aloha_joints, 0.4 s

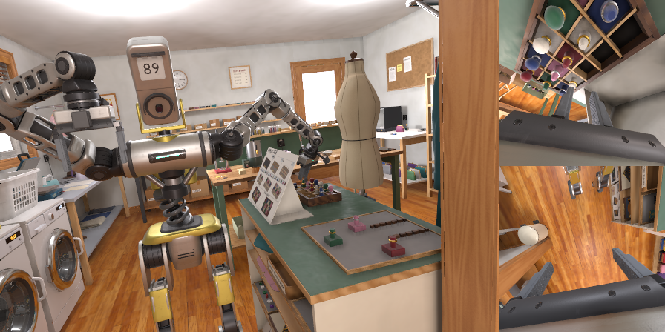R joints 138 35 -105 97 -50 100 -120, 378 -142 385, 0 0 -100, 0 100 0, 110. L joints 45 139 -123 83 -57 60 -49, -222 600 116, -39 -21 -89, 49 -87 -1, 31. Torso joints 475. Base. Camera 1098 59 447, -96 20 -17, 23 97 -12
[0.788, 2.427, -2.154, 1.443, -0.992, 1.045, -0.848, 0.28, 2.404, 0.617, -1.826, 1.698, -0.878, 1.738, -2.090, 1.00, 0.475, 0.000, 0.000, 0.000]

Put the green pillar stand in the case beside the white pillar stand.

[0.644, 2.397, -1.911, 1.613, -0.976, 1.017, -0.694, 0.28, 2.405, 0.617, -1.826, 1.697, -0.877, 1.738, -2.090, 1.00, 0.475, 0.000, 0.000, 0.000]
